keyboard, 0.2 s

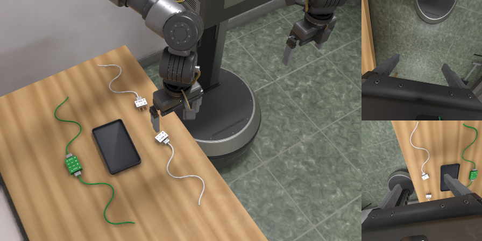R 17 899 591, 0 100 0, -85 0 -53, 110. L 367 847 779, 0 100 0, 85 0 53, 110. Camera 1928, 3 84 54, 100 -3 0

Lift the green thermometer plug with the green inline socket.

L> x4
